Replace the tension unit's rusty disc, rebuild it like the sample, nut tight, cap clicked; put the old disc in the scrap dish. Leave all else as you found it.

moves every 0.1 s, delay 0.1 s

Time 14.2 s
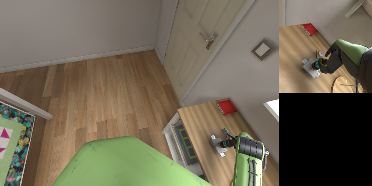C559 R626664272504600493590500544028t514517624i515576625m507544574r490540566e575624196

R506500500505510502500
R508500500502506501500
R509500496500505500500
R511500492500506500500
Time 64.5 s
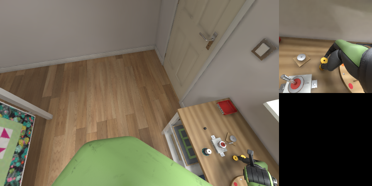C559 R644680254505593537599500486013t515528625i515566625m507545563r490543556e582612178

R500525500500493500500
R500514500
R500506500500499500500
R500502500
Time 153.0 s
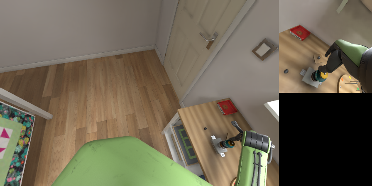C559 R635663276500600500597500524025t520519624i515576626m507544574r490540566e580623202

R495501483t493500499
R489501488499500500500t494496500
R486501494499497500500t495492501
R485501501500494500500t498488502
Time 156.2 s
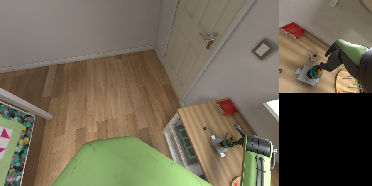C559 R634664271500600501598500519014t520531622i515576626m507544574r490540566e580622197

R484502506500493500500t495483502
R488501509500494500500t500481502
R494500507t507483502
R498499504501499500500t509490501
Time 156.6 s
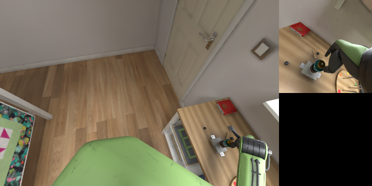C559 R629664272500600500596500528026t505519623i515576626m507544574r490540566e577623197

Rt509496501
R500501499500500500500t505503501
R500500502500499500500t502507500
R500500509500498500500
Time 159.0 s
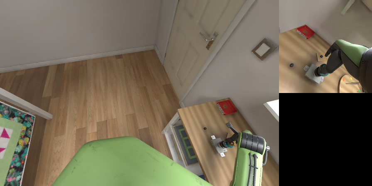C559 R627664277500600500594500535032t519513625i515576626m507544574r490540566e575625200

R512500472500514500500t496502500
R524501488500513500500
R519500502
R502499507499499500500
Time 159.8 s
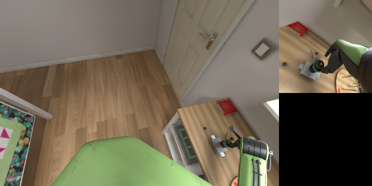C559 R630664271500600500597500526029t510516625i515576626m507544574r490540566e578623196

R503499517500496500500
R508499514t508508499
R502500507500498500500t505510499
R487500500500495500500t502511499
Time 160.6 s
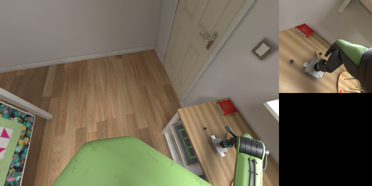C559 R627664271500600500596500529024t519521624i515576626m507544574r490540566e577623194

R519500502500507500500
R502500507500499500500
R490499508500493500500
R487499510500491500500t504500500
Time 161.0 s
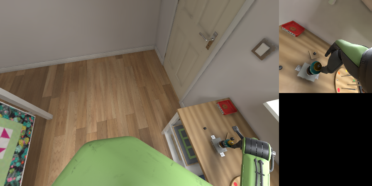C559 R632664269500600500598500519027t511518624i515576626m507544574r490540566e579622195

R490499510500493500500t506499500
R496499508t508500500
Rt508501500
Rt508503500
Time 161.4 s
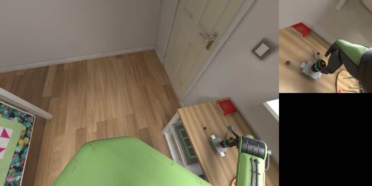C559 R629664272500600500596500528031t512514624i515576626m507544574r490540566e577623197

R500499501t506505500
Rt505506500
Rt503507500
R495500500500498500500t503508500
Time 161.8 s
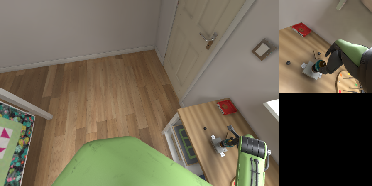C559 R629664272500600500596500528032t517513625i515576626m507544574r490540566e577623197

R488501499500495500500t501504500i500498500
R489501499496488498500t499503500i501497500
R494500501490479495500t498512497i502484497m500500498r500500499
R497500502487474493500t499527493i503472492m500500497r500500497
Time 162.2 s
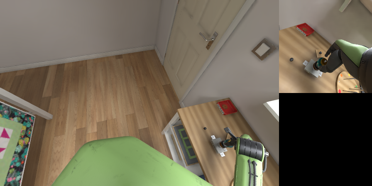C559 R625664272501600497593500537026t518518625i515575626m507544574r490540566e575623194

R497501503487473492500t498503500i499499500m500500501r500500501
R496501502488473491500r500500501
R496501501489472489500t498494502i499508502m499500502
R497501500491472488500
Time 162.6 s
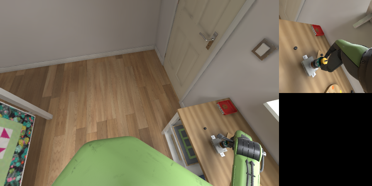C559 R625664272518597482571500571015t516525624i515567625m507544574r490540566e573624194

R496502500492474488500t500499500i500501500
R497501500495482491500
R498500500498492496500t500504500i500497500
Rt500506500i500495500
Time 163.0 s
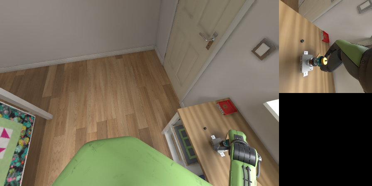C559 R624664272541590482540500591020t515522624i515571625m506544574r490540566e571624189

hold
Rt500505500i500494500
Rt500500499i500495500
Rt500502499i500498499
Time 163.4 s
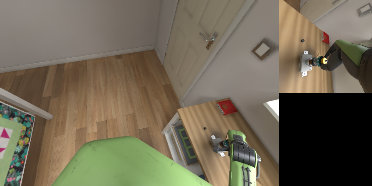C559 R624664272542589482539500592013t515527625i515567626m506543574r490540566e571623189

Rt502518495i503483495m500500499r500500499
Rt503533488i505470487m500500497r500500497
R500500500t505540482i507463481
R501500500502507504500m500500497r500500497
R502500501505518509500t505539481i506464481m500500497r500500497
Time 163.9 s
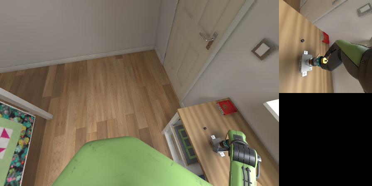C559 R624664272542589483539500592010t515529624i517564625m506544572r490540563e571623189

R503499501507524511500m500500497
R504499500508525511500t508539481m500500497r500500497
R504499499509525510500
R503499498509525509500m500500497r500501497
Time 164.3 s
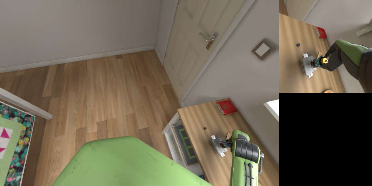C559 R625664272522596482566499575009t512529624i516563625m506544568r490540560e573624193

R503499498506518506500
Rt510539481m500500497r500501498
R501500499
R501500499500500500500m500501498r500501499
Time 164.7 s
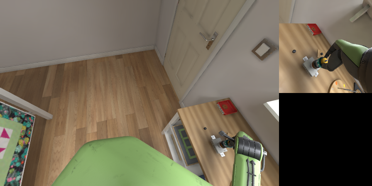C559 R625664272509599487582500557009t512529624i516563625m506544565r490541557e574624195

R500500499501501500500
R501500499505510503500
R502500498511522506500
R502500497510520505500
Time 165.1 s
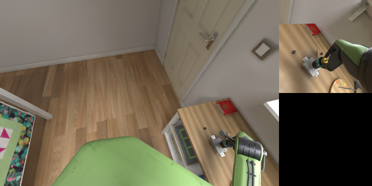C559 R625664272506599490586500551010t513529624i516563625m506545563r490542556e574624195

R501500498505509502500
Rt513539481r500501499
hold
hold
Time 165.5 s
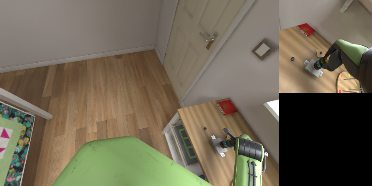C559 R625664272501600499594500535009t510530624i516563625m506545563r490543556e575623194

R501500498505508501500
R501500496512517503500t514540481i506465482
R501500496511516503500
Rt517540481
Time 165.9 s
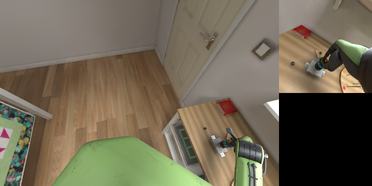C559 R625664272498599510598500521009t508530623i517564625m506545563r490543556e575623192

hold
Rt519539480
Rt518536483i504466483m500500499
Rt509517496i501484495
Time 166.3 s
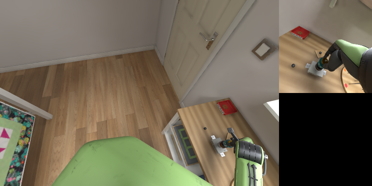C559 R625664272498599512598500518009t508530623i517564625m506545563r490543556e575623191

Rt500499500i500501500m500500501
Rt500498500i500502500m500500501
Rt500497500i500503500
Rt500497500i500503500
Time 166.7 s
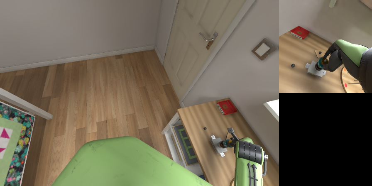C559 R625664271498599512598500518013t507528624i518566626m506545564r490543556e575623191

Rt503493500i499506500m500499503r500499503
Rt505495501i498505500m500500506r500499505
Rt506497501i498502500m500500506r500499505
R500500502494491498500i498499500m500500506r500499505
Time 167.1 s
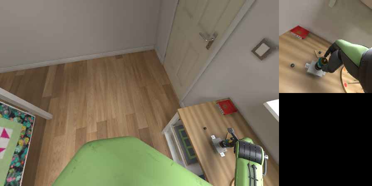C559 R625664271498599512598500518021t511522624i517572626m506544568r490542559e575622191

R499500503485478495500t503501500m500499505r500499505
R498500504481470493500m500500502r500499504
R497500504482468492500m500500502r500499503
R497500503484467490500
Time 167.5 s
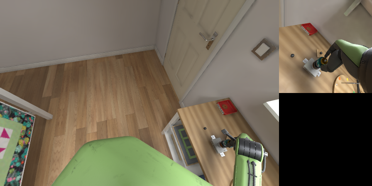C559 R625664272506599491587500549020t514523624i515571626m506544572r490541565e575624194

R497500502486466488500m500500502
R496501500488467487500
R495501500490468485500
R496501500494477489500
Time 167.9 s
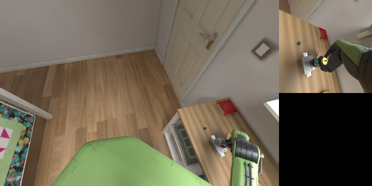C559 R625664272532593480552500585019t515523624i515571626m506544574r490540566e572624192

R498501500497490495500t501501500i500498500
Rt501505500i500494500
Rt500505500
Ri500494500
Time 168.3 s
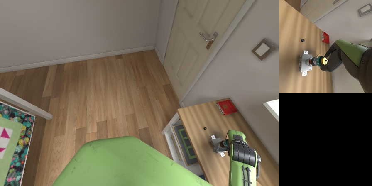C559 R625664272542589482539500592016t515525624i515568626m506544574r490540566e571624189

Rt500501500i500497500
Rt501517495i502482494m500500498r500500499
Rt503531488i505469486m500500497r500500497
Rt505539482i508462480m500500497
R500500500501501500500m500500497r500500497
R500500500502508504500t505538483m500500497r500500497
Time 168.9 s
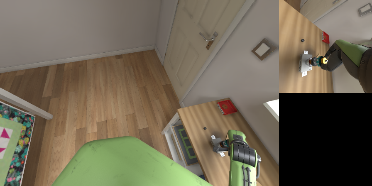C559 R625664272542589482539500592011t515528624i516565625m506544572r490540563e571624189

R501499500504518509500t505536484i507464482m500500497
R502499500507523511500t507538483i508462480m500500497r500500497
R503499499508525511500m500500497r500501497
R504499498508525510500t506535485i506466483m500500497
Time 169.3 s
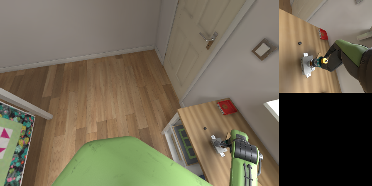C559 R624664272528594481558499581010t514529624i515564625m506544568r490541560e572624192

R503499498509525509500t507536484i507465483m500500497r500501498
R502499498507518506500t509538482i507464481m500500497r500501498
Rm500501498
Ri506465482m500501498r500501499
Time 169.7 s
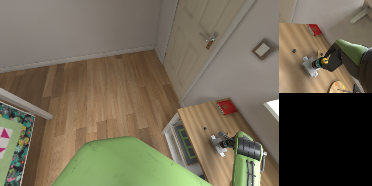C559 R625664272509599487582500557009t511529624i516562625m506544564r490542557e574624194

Rt512538482
R500500499500501500500
R501500498504510503500
R501500497510522506500
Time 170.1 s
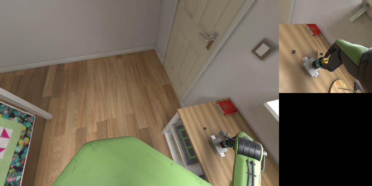C559 R625664272508599489584500554010t511529624i516563625m506545563r490543556e574624194

R501500497510520505500
Rt513538482
R500499499501502500500
hold
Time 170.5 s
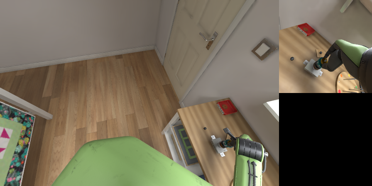C559 R625664272501600499593500536009t511529624i517563625m506545563r490543556e575623194

Rt513538481
R500500498505507502500
R500500497512517503500
R500500497511515503500
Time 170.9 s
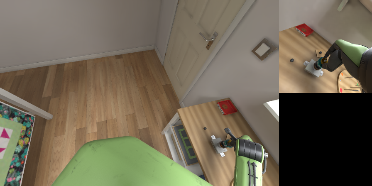C559 R625664271499600504596500528009t511530624i517563625m506545563r490543556e575623193

R500500498505507502500t515538482i506465482
hold
Rt517537482
Rt516534484i505468484
Rt508517495i501484495
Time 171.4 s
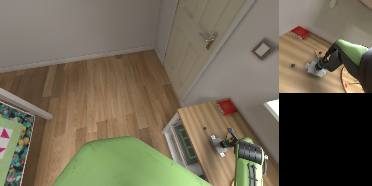C559 R625664272498599512598500518009t510530623i517563625m506545563r490543556e575622191

Rt500499500i500501500
Rt500498500i500502500
Rt500497500i500502500
Rt501496500i501503500
Rt502490500i500509500m500499504r500499503
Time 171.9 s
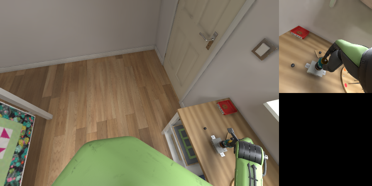C559 R625664271498599512598500518014t509527623i516567625m506545563r490543556e575622191

R500499500500500500500t503492501i499511500m500498507r500498506
Rt504495501i498506500m500499509r500497507
Ri499501500r500499506
Rt503500500m500500505r500500504
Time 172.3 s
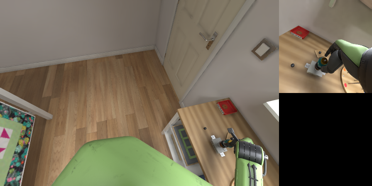C559 R625664271498599512598500518026t513519624i515576625m506543570r490540562e575622191

R499498504500499500500m500500503
R498495509500497500500t501500500i500499500r500500502
R494496519499492500500
R489501530499487500500
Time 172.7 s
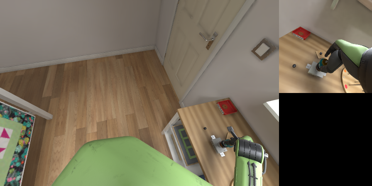C559 R624663274498599512598500521025t515519624i515575625m506543574r490540566e575623193

R486506535499483500500
R484510533498482499500t500501500i499498500
R484515531498482499500t500505500i499495500
R485521528498483499500i500495500
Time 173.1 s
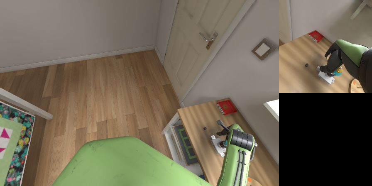C559 R618666288496600508589500545024t515519624i515573625m506543574r490540566e569628204

R487530523497483498500i500494500
R489538517496484497500t500504500i500495500
R492536511497487497500t500504500i500496500
R496528505498491497500t500504500
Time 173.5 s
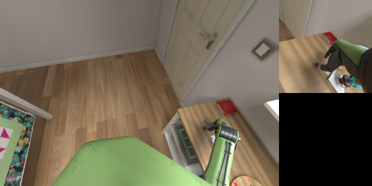C559 R613680297498600502575501566015t515525624i515567626m507543574r490540566e562631214

R498516502499495498500t500505499i501493498r500500499
Rt500500501i500499500r499500500
R500500500t500501500r499500500
Rr500500501
Rr501500500
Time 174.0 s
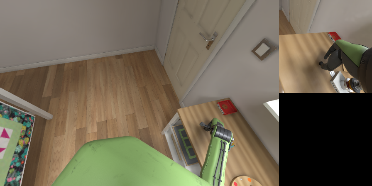C559 R612686298500600500571500571011t515528625i515564625m507543574r489540566e560631216

R500506500
R500514499500499500500
R500514500t500499500
R500510500
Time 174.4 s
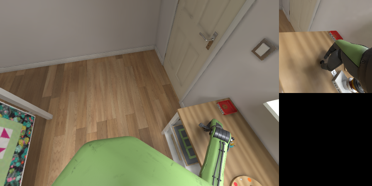C559 R612690297500600500570500571010t515529624i515565626m507543574r490540566e560631216

R500505500
R500503500
hold
hold
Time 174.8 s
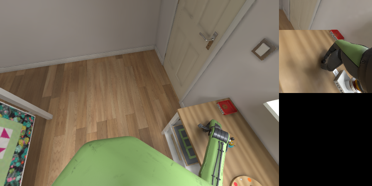C559 R612692298500600500570500571011t515528624i515565626m507543574r490540566e560631217

Rt500502500i500498500
Rt500505500i500494500
hold
Rt500504500i501494500
Rt500504500i501494500
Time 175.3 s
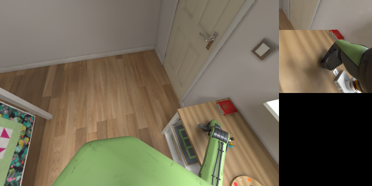C559 R612692298500600500570500571005t515532624i515560626m507543574r490540566e560631217

Rt500501500i500498500
Rt500503499i500496498m500500498r500500498
R500499500m500500497r500500497
R500497500t501506499i501494499
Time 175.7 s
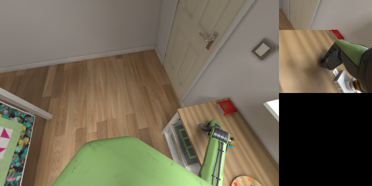C559 R612692298500600500570500571004t515532625i516558626m507543573r490540565e560631217

R500492500m500500497r499500498
R500488500500501500500
R503477499500503500500
R509463497500505500500
